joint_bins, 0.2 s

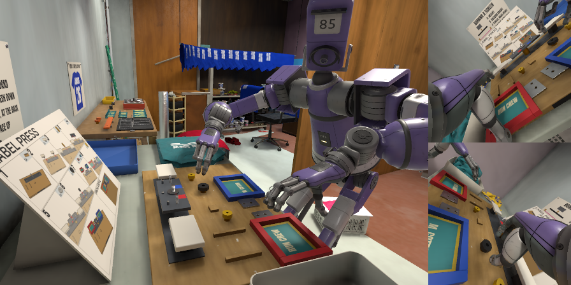R joints 89 44 -60 113 44 -51 18, 581 -57 84, 34 11 -93, 66 69 32, 45, tips 15 17 124, 24 77 125, 6 77 125, -10 40 66. L joints 103 80 -85 131 27 -47 59, 514 253 76, 32 3 -95, -92 26 -31, 96, tips 14 35 108, 21 -129 107, 4 -129 109, -13 -125 108. Torso joints 324. Base. Camera 954 562 390, -53 -80 -29, -84 54 3

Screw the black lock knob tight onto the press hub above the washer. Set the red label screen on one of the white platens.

130 127 127 125 132 126 127 121 128 128 128 128 128 128 128 128 128 128 128 128 129 126 128 126 133 127 126 255 128 127 129 128 130 130 128 130 130 128 129 129 128 128 128 128
